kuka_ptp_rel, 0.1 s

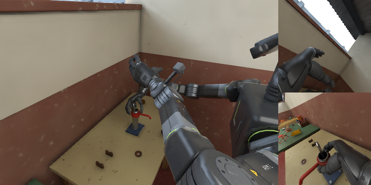R joints 63 27 -46 55 104 -71 -5, 588 -105 142, -42 64 -65, 85 53 -2, 57, tips 14 10 124, 24 81 126, 6 83 126, -10 42 57, -22 41 51. L joints 132 52 -116 126 -15 -34 -162, 466 33 519, 25 -97 -2, -90 -23 -38, 96, tips 15 12 123, 21 -106 124, 4 -106 125, -13 -107 122, -28 -104 102. Torso joints 293. Base. Camera 246 612 724, 35 -80 -49, -91 -41 2

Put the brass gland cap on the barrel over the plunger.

R: PTP_REL {A1 1.06, A2 0.51, A3 0.21, A4 1.44, A5 -0.18, A6 -0.69, A7 2.06}
R: GRIP(82.7)
R: SET_thumb({thumb_x -0.1, thumb_y -3.8, thumb_z 0.0})
R: SET_index({index_x 0.0, index_y 3.6, index_z 0.1})
R: SET_middle({middle_x 0.0, middle_y 4.3, middle_z 0.0})
R: SET_ring({ring_x 0.0, ring_y -2.4, ring_z 0.8})
R: SET_little({little_x 0.9, little_y -1.0, little_z 3.4})
